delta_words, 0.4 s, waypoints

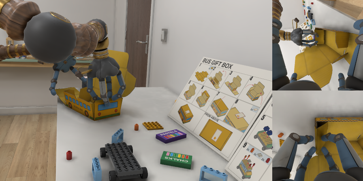R -98 290 1047, 16 97 18, 4 -19 98, 46, tips 0 -33 178, 33 -2 179, 0 33 179, -23 1 170. L -264 222 1210, 65 36 -67, -65 71 -25, 195, tips 0 137 159, 139 0 162, 0 -137 162, -138 0 162. Base. Camera 371, 1 23 97, 100 -6 0

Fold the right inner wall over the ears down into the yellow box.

R left 3 down 24 near 1 tipnear 2 ccw 1 tipleft 2 close 1t500499501i496494498m500500500r465488516 L right 4 down 3 near 2 tipaway 0t500501501i501500499m500499499r499500500 B500500500
